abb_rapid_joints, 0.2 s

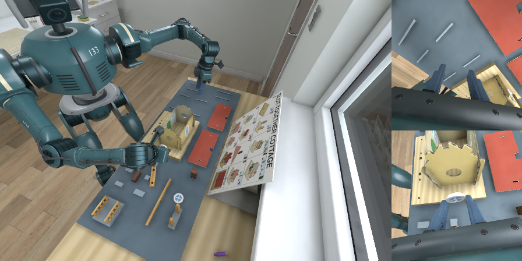R joints 58 -4 -41 62 74 -100 108, 474 96 84, -34 53 -77, 83 55 1, 36. L joints 85 97 -80 114 103 -96 -100, 308 435 136, -8 -15 -98, 88 -47 0, 44. Torso joints 296. Base. Camera 844 -77 679, -47 45 -76, 65 76 5
T_ROB_R: MoveAbsJ [57.7,-4.1,-41.0,62.3,73.6,-100.3,107.6], vmax, fine, tool0;
T_ROB_R: g_MoveTo 35.5;
T_ROB_L: MoveAbsJ [84.8,96.7,-79.6,114.2,102.7,-96.1,-99.7], vmax, fine, tool0;
T_ROB_L: g_MoveTo 43.7;
Set_torso [295.5];
Set_base [0.0,0.0,0.0];

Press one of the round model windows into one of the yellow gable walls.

T_ROB_R: MoveAbsJ [54.2,-3.9,-38.7,65.0,74.9,-97.1,111.6], vmax, fine, tool0;
T_ROB_R: g_MoveTo 30.6;
T_ROB_L: MoveAbsJ [84.7,96.7,-79.7,114.2,102.6,-95.9,-99.8], vmax, fine, tool0;
Set_torso [296.5];
